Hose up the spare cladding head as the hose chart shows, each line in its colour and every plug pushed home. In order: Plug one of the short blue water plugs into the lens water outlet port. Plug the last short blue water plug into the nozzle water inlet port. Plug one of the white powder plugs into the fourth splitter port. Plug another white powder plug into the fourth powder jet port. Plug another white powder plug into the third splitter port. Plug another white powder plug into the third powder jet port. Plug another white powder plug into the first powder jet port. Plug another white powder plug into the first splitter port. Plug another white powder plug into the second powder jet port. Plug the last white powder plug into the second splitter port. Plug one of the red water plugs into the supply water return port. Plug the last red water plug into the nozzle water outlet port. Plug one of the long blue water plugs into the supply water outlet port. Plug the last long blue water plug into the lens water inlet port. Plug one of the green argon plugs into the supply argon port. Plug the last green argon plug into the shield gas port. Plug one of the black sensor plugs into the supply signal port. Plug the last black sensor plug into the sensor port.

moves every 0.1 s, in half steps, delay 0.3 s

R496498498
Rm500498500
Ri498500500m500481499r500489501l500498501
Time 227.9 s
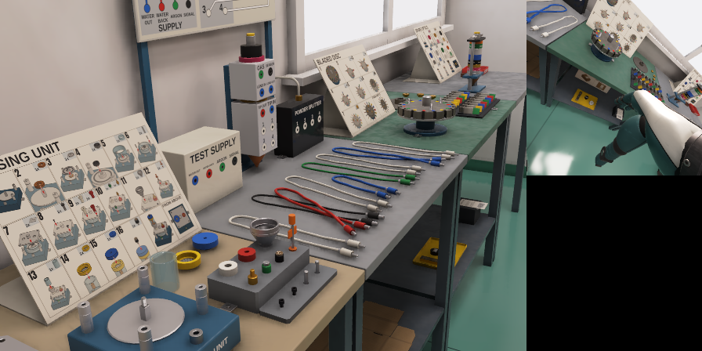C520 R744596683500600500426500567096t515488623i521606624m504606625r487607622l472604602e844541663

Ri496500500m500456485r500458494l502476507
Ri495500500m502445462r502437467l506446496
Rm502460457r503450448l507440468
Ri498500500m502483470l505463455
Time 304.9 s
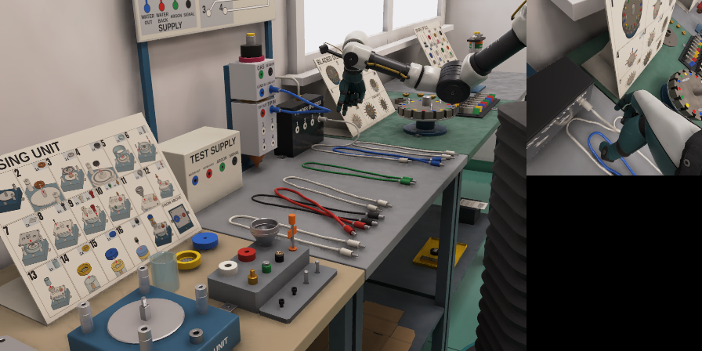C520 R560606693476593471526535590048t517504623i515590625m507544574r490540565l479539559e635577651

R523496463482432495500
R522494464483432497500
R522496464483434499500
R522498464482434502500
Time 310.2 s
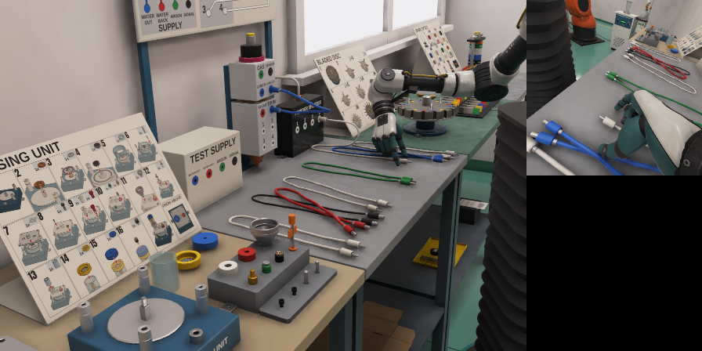C520 R596631645537591481454500411050t515503624i515591625m507544574r490540566l479539560e664579661

Rt500509490i501491497
Rt501510496i501495500
Rt501510499i500495500
Rt501502499i501495500
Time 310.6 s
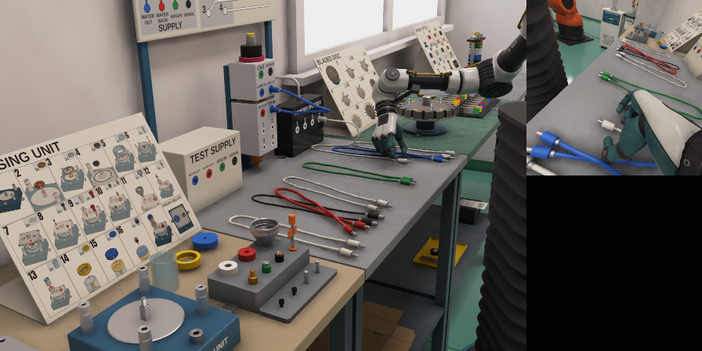C520 R596631644535591478446500416030t516515610i516577608m507544574r490540566l479539560e667578663

Rt500499500
Rt500499500
Rt500503500
Rt500501500
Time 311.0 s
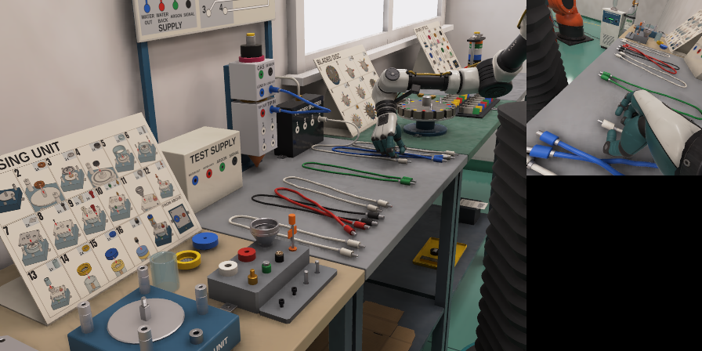C520 R596631644535591478446500416017t517525607i517569608m507544574r490540566l479539560e667578663

R502498499t500503499i500497499m500500499r500501499l500500499
R503506498t500502500i499500500m500500501r500501500l500500501
R507514496i500501500m500500501l500500501
R507516493
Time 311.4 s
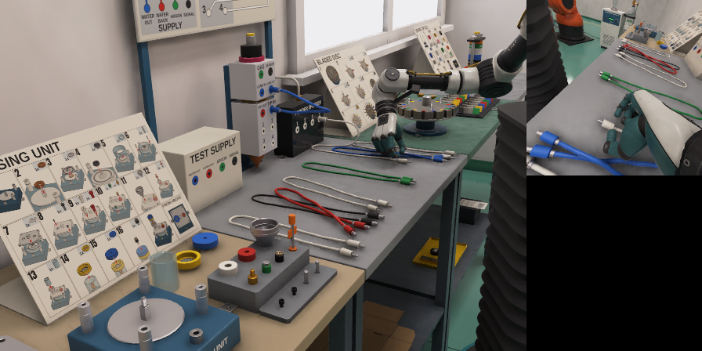C520 R596631644535591478446500416015t517525607i518566608m507544574r490540566l479539560e667578663

R506514494
R504514495l500500499
R504512495
R503506498
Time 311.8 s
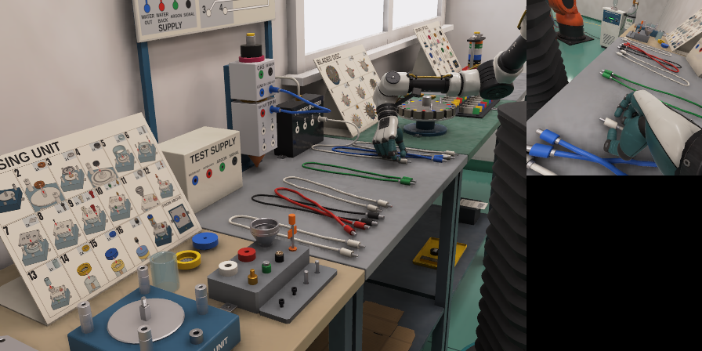C520 R597634643535591478446500416013t517527607i518566608m507544574r490541566l479539560e668579662

hold
hold
Rt500505500i500495500
R499496498
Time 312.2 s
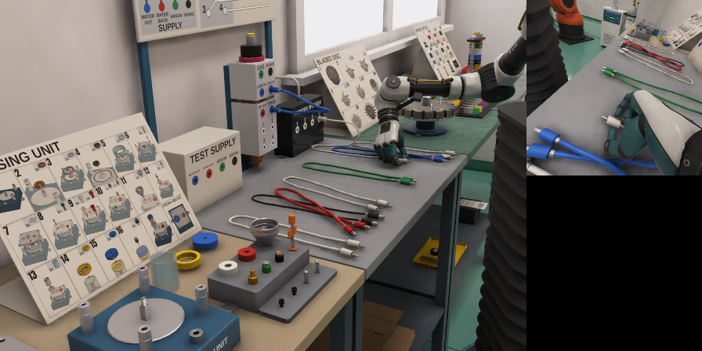C520 R597637643535591478446500416013t517527606i518567608m507544575r490541566l478539559e668581660

Ri500495500
R501496497i500495500
Rt500501500i500495500
Rt500498500i500499500
R500496500t501507496i501493495m500500498r500500498l500500499
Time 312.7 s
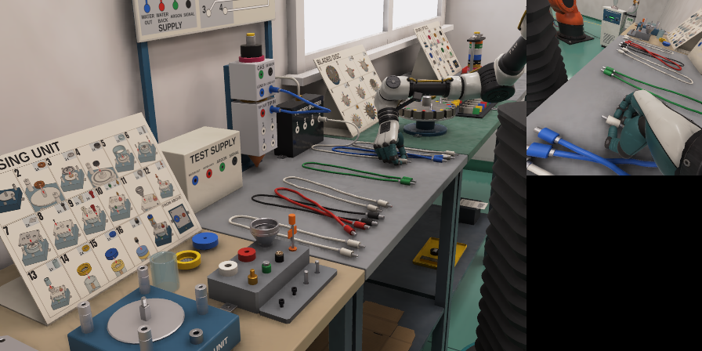C520 R597637643535591478446500416006t517532606i518562608m507544575r490541566l478539559e668581660

Rt502516491i503485490m500500497r500500497l501500497
Rt503522487i504480486m500500497
Ri504482488m500500497r500500497l501501497
R501498497t503522487i503480487m500500497r500500497
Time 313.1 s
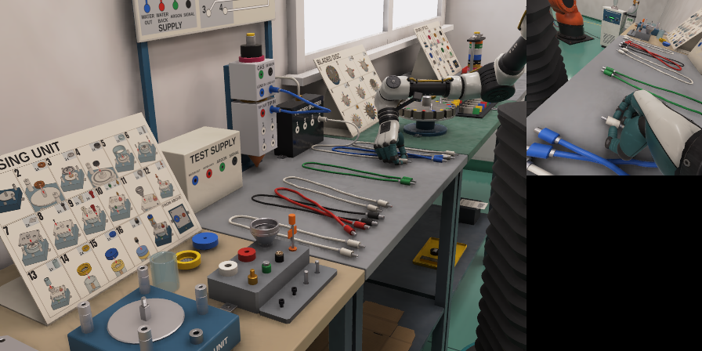C520 R597636643535591478446500416005t517532606i518559607m507544574r490541566l478539559e668581660

R501492497m500500497l500500498
R500468500m500500497r500500497l500500498
R501442504t504521487i505479486m500500497l500500498
R494426513504514495500
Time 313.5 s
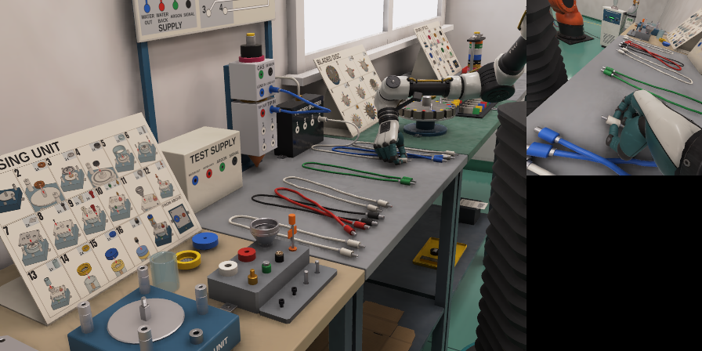C520 R597636643535591478446500416001t517535605i519558607m507544570r490541562l479540555e668581660

R487426523511530488500m500500497r499501497l500501498
R479444533518544483500
R475466541519554482500
R473480547519558482500m500501498r500501499l500501499
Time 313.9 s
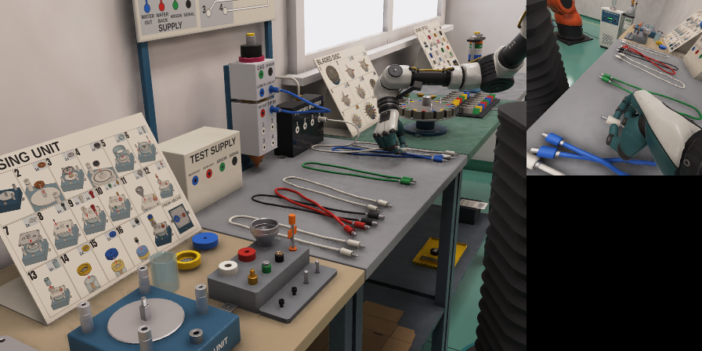C520 R596626645535591478443502418001t517535605i518558607m507544566r491541559l479540553e669573667

R476486550518558483500
R478488551516560484500
R481490551516562484500
R486490551517560486500
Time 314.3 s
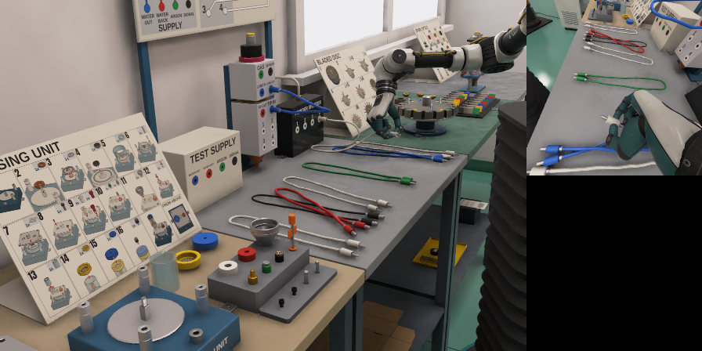C520 R591618654538589476418521447001t518535605i518558607m507544564r490542557l478541551e671562673

R488490551515562487500
R492492549512562489500
R493492548511558491500
R497492538509546492500
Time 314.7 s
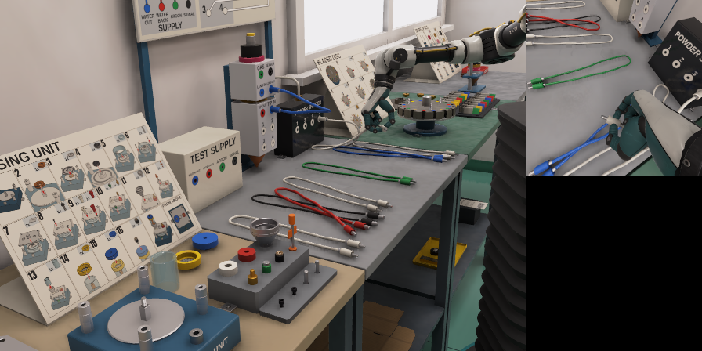C520 R587616665536588469407535491001t518535605i518558607m507545563r490542556l478542551e672555676

R500494524506532494500
R501496512503516498500
hold
hold
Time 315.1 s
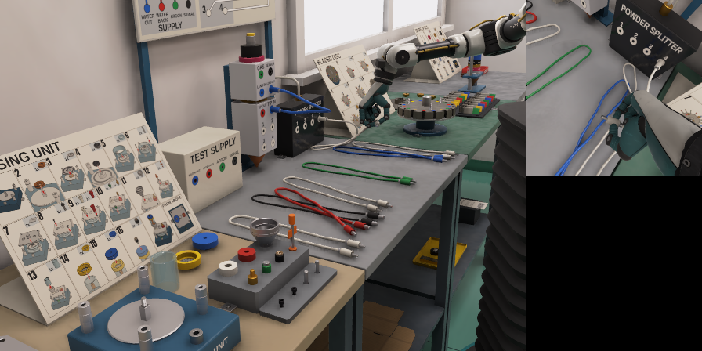C520 R585615675528588462415541532001t518535605i518558607m507545563r490542556l478542551e673550678

hold
B501501502
B503504513
B507508531
R497496495 B510513547
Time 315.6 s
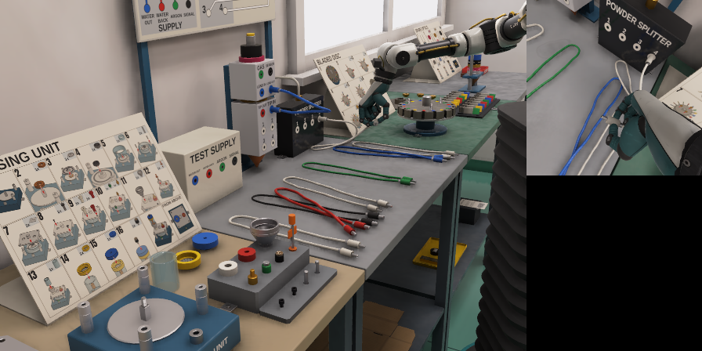C520 R585615677526588462417541538001t518535605i518558607m507545563r490542556l478542551e673549678

B512516556
B513516558
B511514551
B508511539
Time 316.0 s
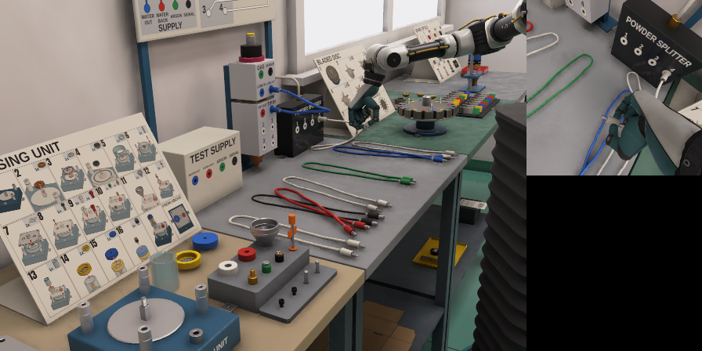C520 R573615666529588464414541531001t518535605i518558607m507545563r490542556l478542551e660550674

B504506520
hold
hold
hold
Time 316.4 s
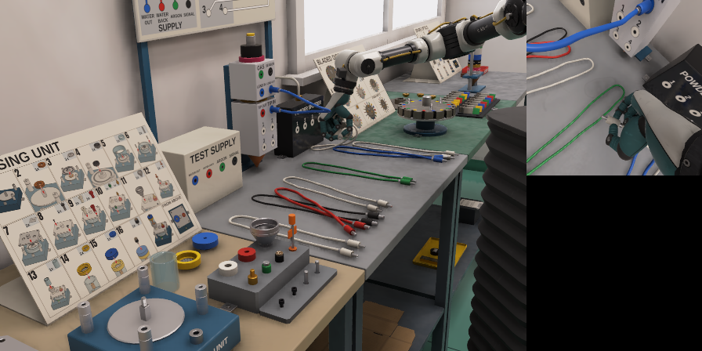C520 R552615643535588469411542519001t518535605i518558607m507545563r490542556l478542551e637550664

hold
hold
R501496497
hold
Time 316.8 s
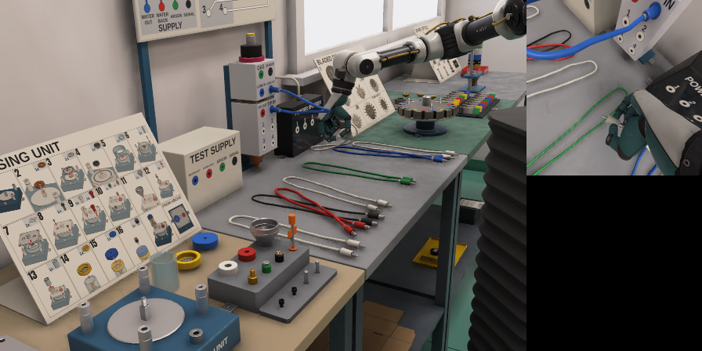C520 R551615641535588469411541517001t518535605i518558607m507545563r490542556l478542551e636550663

hold
R498496504500512500500
R491496508502526499500
R486496514502542499500
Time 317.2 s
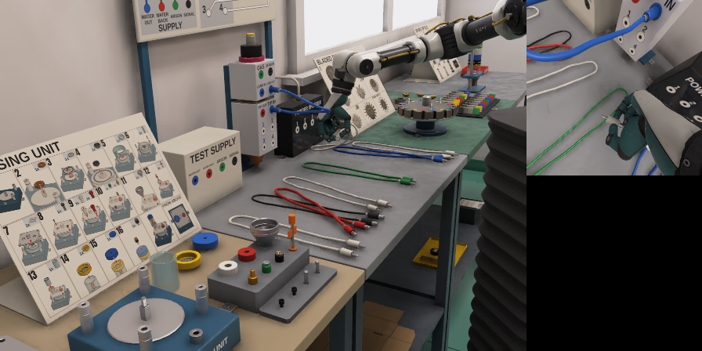C520 R550615641535588469411541517001t518535605i518558607m507545563r490542556l478542551e636550663

R482496519500554500500
R478496522498560501500
R480496521497560502500
R482496519496560505500
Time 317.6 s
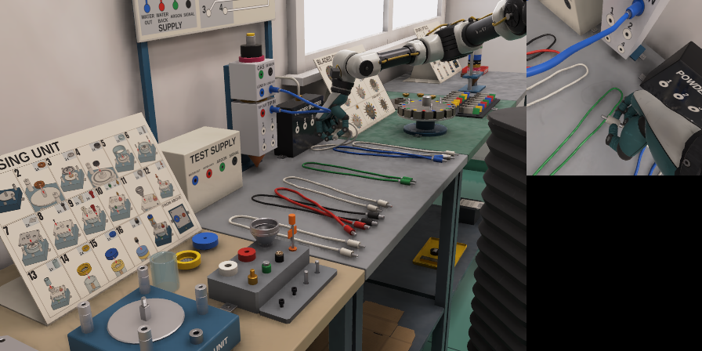C520 R548615643529588464416542533001t518535605i518558607m507545563r490542556l478542551e636551663

R481494518496560505500
R480496516493560504500
R480496516490562507500
R482498512487560509500
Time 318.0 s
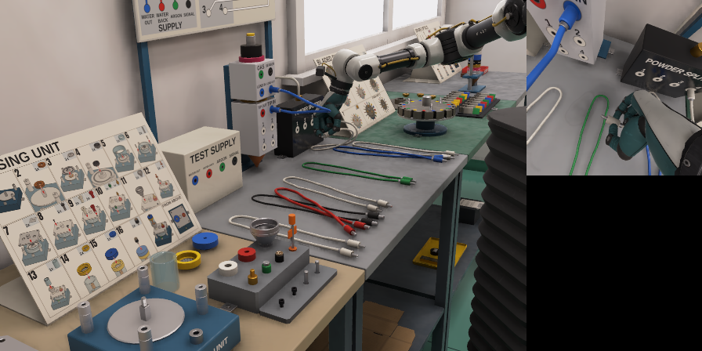C520 R543615647508588453438542567001t518535605i518558607m507545563r490542556l478542551e636553662

R481498511485560510500
R479500504482560509500
R478500500478558510500
R476502492473558511500
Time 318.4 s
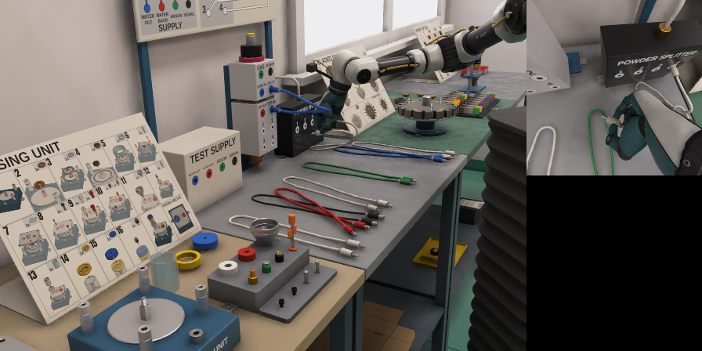C520 R537614651481584448471546584001t518535606i518558607m507545563r490542556l478542551e636558660

R474502486472556509500
R472504468468554510500
R469504451465550509500
R474506429467540508500
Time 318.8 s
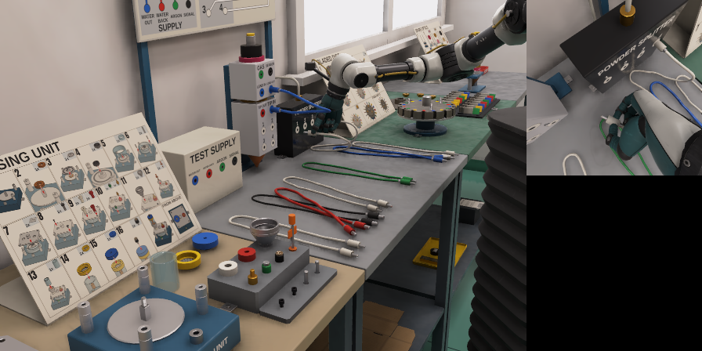C520 R531615651452572450505559581001t518535606i518558607m507545563r490542556l478542551e635565656

R476508410470528508500
R474508414477516506500t503522486i505477485r500501499
R471504435484508506500
R473500470492504503500
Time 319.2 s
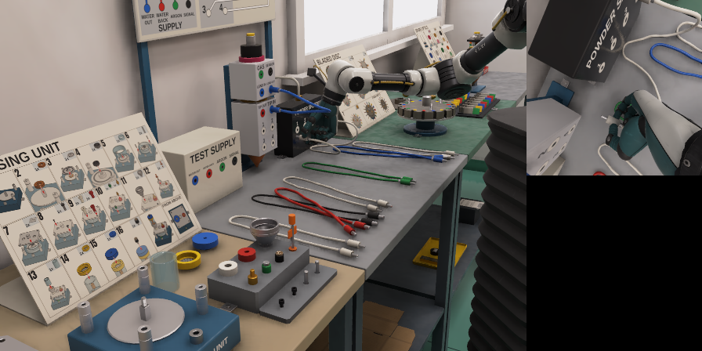C520 R523616642431557456527577557001t518535606i518558607m507545563r490542556l478542551e631576647

R481498503t503523485i505477484
R491496511
R499496506
hold
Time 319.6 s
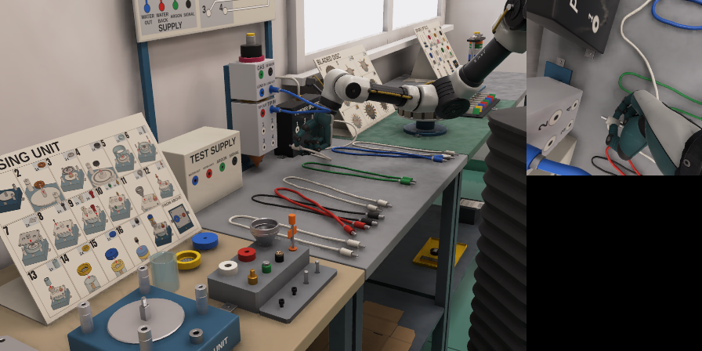C520 R517617628425549455528585545001t518535606i519557608m507545563r490543556l478542551e626585635

hold
R485494510498502497500
R471494522496502493500
R467494522
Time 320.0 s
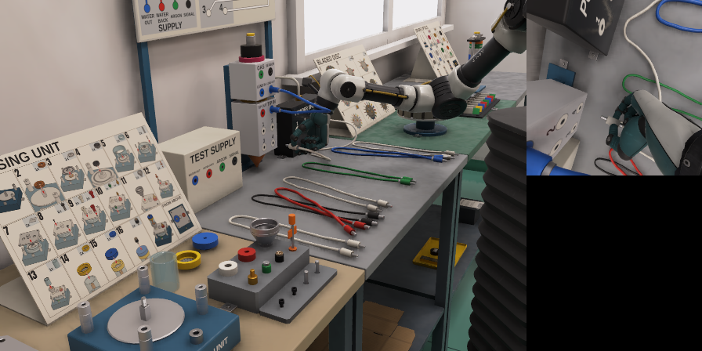C520 R515617630425549455528585545001t517535606i519557608m507545563r490543556l478542551e625585635

R471496517
R480496513
R488494508
R492494506
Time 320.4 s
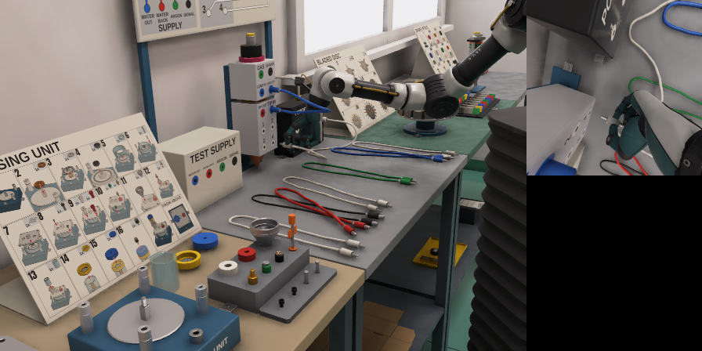C520 R510617634426550454531585543001t517535606i519557608m507545563r490543556l478542551e618583632

R493496504
R493496504
R493496504
hold
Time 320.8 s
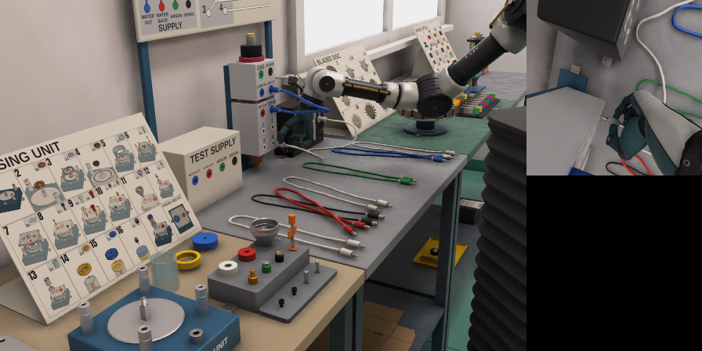C520 R506617636426550455531585543001t517535606i519557608m507545563r490543556l478542551e613582630

hold
hold
R496494501499502498500
R494494502497504495500
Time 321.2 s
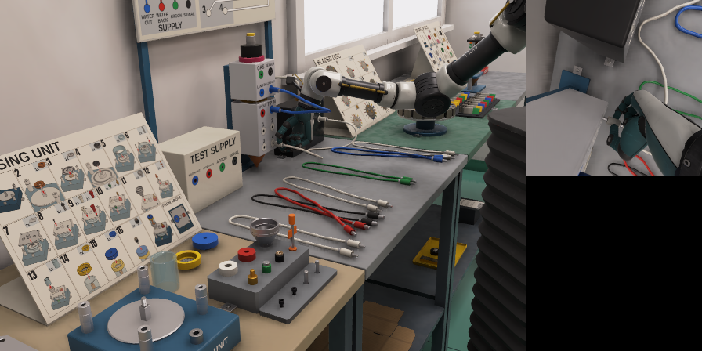C520 R505617637426550455532585543001t516535606i519558608m507545563r490543556l478542551e612581629

R492494503497504495500
R492492503498504497500
R489492505497504495500
R486492507497504492500
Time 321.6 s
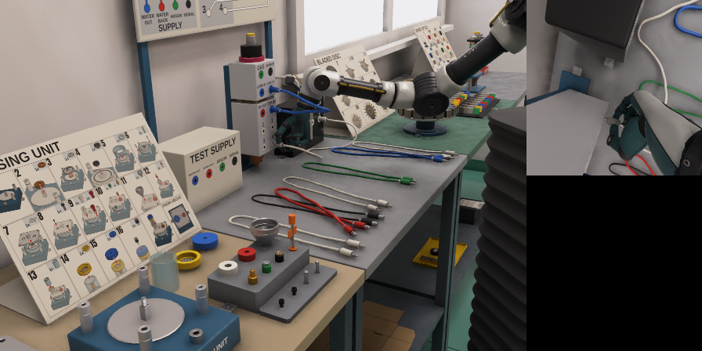C520 R505617637427551455534585541001t516535606i519558608m507545563r490543556l478542551e610581628

R484492508498506494500
R483492507498506497500
R483490507498504497500
R483490507499502498500
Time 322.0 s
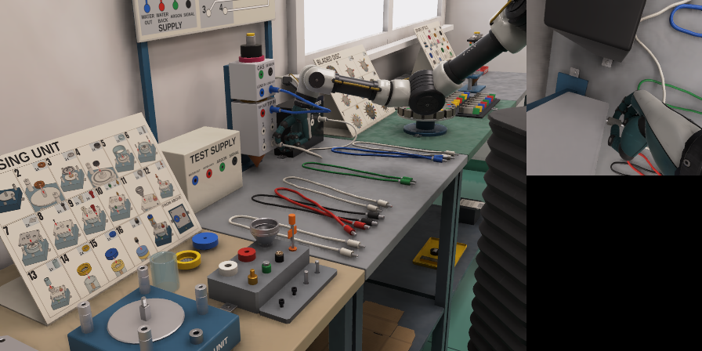C520 R504617638428554456539584538001t514536606i518558608m507545563r490543556l478542551e607579627

hold
R488492503500500500500
hold
hold
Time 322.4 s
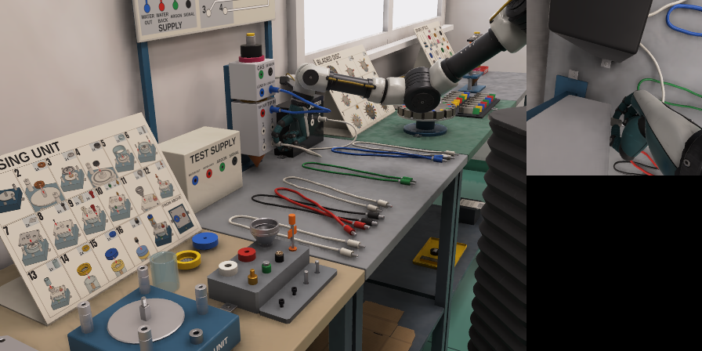C520 R503617638428555457543583535001t513536605i518558608m507545563r490543556l478542551e603577625

R494494499506494508500
R501496497510490515500t507516491i504483489m500499503r500499502l500499501
R502496496508490516500t505504498i501497496m500498507r500498506l501498505
R505496497506492513500t503493501i499508499m500499507r500497507
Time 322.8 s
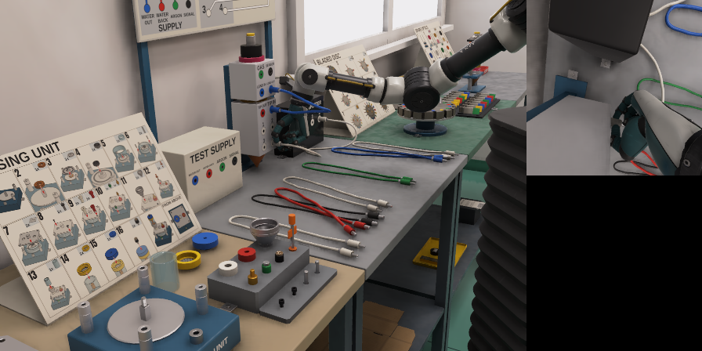C520 R503617639429556457544583534001t513536605i518558608m507545563r490543556l478542551e603577625

R506494501500500500500t502491502i499509500m500500506r500499507l500499504
R508492509495506489500t501491502i499508500m499500506l500499503
R518486512498500497500t500496500i499503501r500500502l500500504
R537482512505492511500t500500499m500500502r500500502
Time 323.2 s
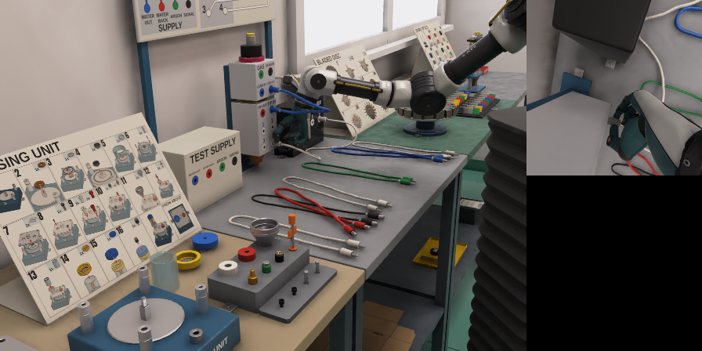C520 R503617638426551455533585541003t516534606i518560607m507543569r490540561l479540555e609580628

R566478509511488509500i500499500
R589476503516484499500t499494499i499506499
R593482495526472492500t498486506i498517508
R590492488534458489500t498483514i498523518
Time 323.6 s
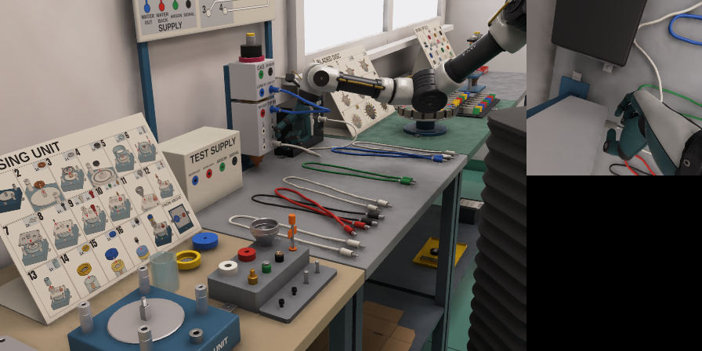C520 R507615641427551455534585541014t517526607i517568608m506543574r490540565l478539559e613579633

R588502480537450487500t499482516
R586506471535448484500t502489511
R584508460532446483500t501495504
R579508452526444485500t500499501
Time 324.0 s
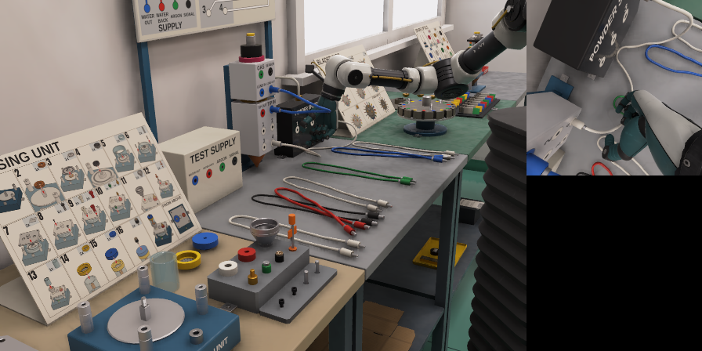C520 R527613640438562452526574562035t516514614i515584619m506543574r490540566l478539560e631573650

R575510440519442485500t500499500
R571508430515442487500t498499500
R565506425508442490500
R559504422502442492500t499500500
